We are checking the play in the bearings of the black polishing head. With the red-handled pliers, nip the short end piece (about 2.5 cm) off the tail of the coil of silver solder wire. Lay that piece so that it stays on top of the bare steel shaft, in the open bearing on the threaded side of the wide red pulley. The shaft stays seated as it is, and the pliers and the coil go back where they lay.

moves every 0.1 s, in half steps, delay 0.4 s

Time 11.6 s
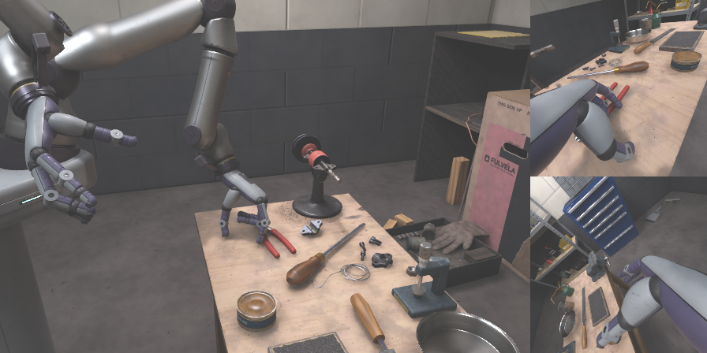C525 R443566395589545496477539411106t516488636i528615637m506616638r482616634 L484641473488593465403497525041t517492635i526406637m506464599r489469588

L498460493500492500500i500501500
L504466493500484500500i500502500
L515478492500476500500i500502500
L522492490500468500500
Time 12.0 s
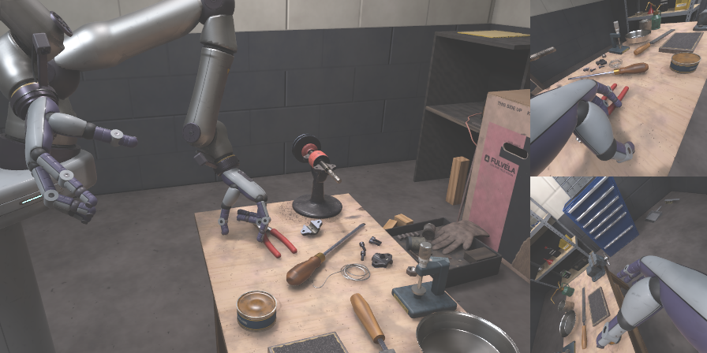C525 R443566395589545496477539411106t516488636i528615637m506616638r482616634 L484638472488593465403497525042t516492635i527404636m505464599r489469588

L525500490500466500500
L526502492500466500500
L528500490500466500500
L528500490500464500500
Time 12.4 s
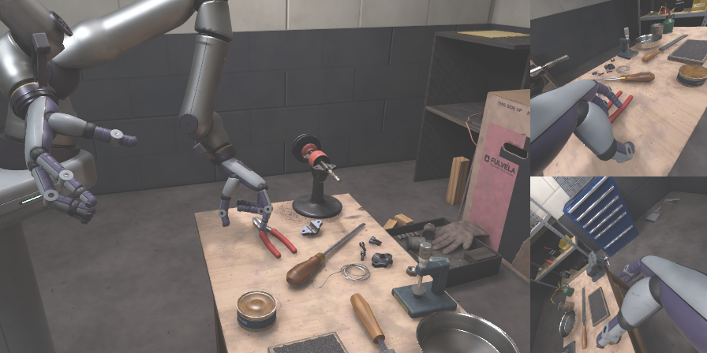C525 R443566395589545496476539411106t516488636i528615637m505616638r482616634 L485632471492593464401497514041t516492635i527405636m506464599r489469588

L528500490501464499500
L528502490501466499500
L528502490501466501500
L525500490501466501500
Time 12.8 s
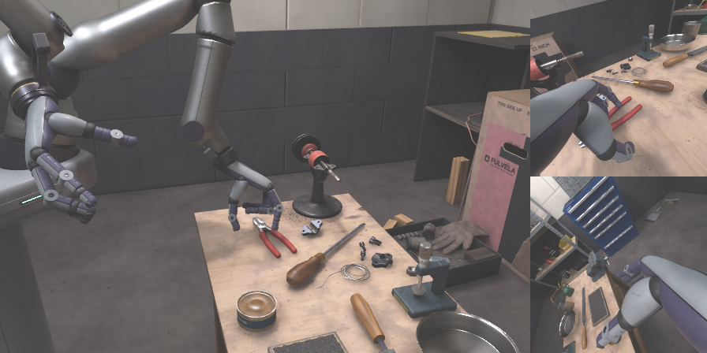C525 R443566395589545496476539411106t516488636i528615637m505616638r482616634 L492632469503592462401497485041t517492635i526406636m506464599r489469588

L524498489500468500500
L524500492501470499500
L518502492500476500500
L511500494500484500500
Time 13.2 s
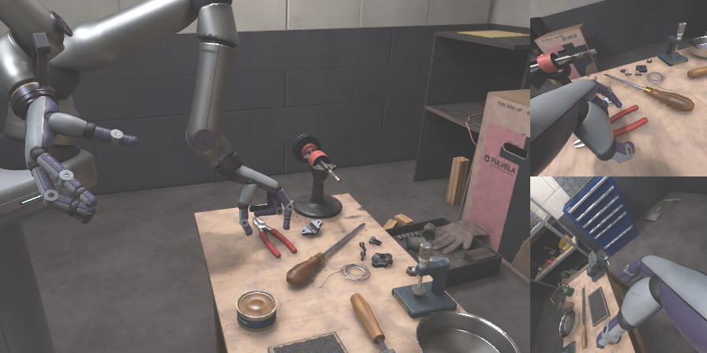C525 R443566395589545496476539411106t516488636i528615637m506616638r482616634 L499632467513593464409497460041t517492635i526406636m506464599r489469588

L506500497
hold
hold
hold
